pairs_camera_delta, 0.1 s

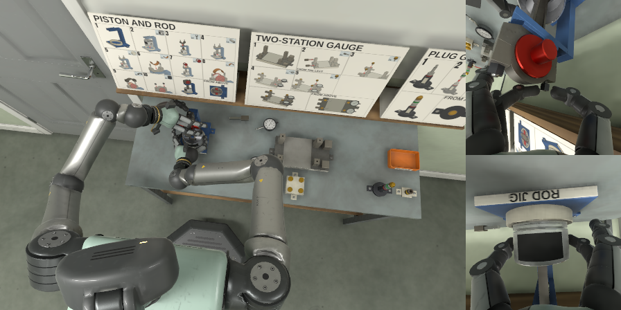R -169 -75 1319, 11 -70 71, -99 -12 4, 77, tips 0 -52 145, 23 78 145, 0 43 145, -23 77 145. L -157 -155 1173, 65 -13 75, -52 -80 31, 15, tips 0 20 129, 23 -78 145, 0 -13 131, -23 -79 145. Base. Camera 1307, 0 -27 -96

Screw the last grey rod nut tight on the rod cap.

R: position x=+0 y=+0 z=+0 grip=-15 thumb thumb_x=+0 thumb_y=+15 thumb_z=+0 index index_x=+0 index_y=+1 index_z=+0 middle middle_x=+0 middle_y=-20 middle_z=-3 ring ring_x=+0 ring_y=+1 ring_z=+0 | L: position x=+0 y=+0 z=+0 grip=-1 thumb thumb_x=+0 thumb_y=-1 thumb_z=+0 index index_x=+0 index_y=-12 index_z=-6 middle middle_x=+0 middle_y=-2 middle_z=+0 ring ring_x=+0 ring_y=-11 ring_z=-6 | base forward=+0 left=+0 turn_left=+0.0
